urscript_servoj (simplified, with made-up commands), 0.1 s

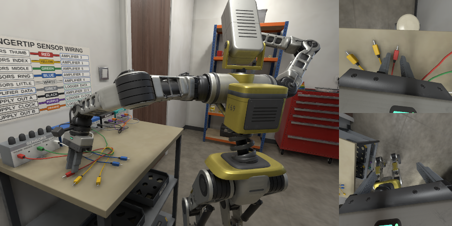R joints 151 47 -108 114 -42 100 -115, 290 -180 352, 0 0 -100, 0 -100 0, 110. L joints 84 141 -106 105 71 -73 104, -13 648 28, -22 22 -95, 71 71 0, 27. Torso joints 374. Base. Camera -596 425 388, 94 -20 -27, -20 -98 4
right: servoj([2.6386, 0.8287, -1.8806, 1.9945, -0.7287, 1.7528, -2.0084])
right: rq_move(0)
left: servoj([1.4585, 2.4681, -1.8449, 1.8306, 1.2425, -1.2765, 1.8117])
left: rq_move(193)
set_torso([0.374])
set_base([0.000, 0.000, 0.0000])

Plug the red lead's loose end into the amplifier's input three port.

left: servoj([1.4712, 2.4594, -1.8819, 1.8117, 1.2274, -1.2464, 1.8053])
left: rq_move(200)
set_base([0.000, 0.000, -0.0002])
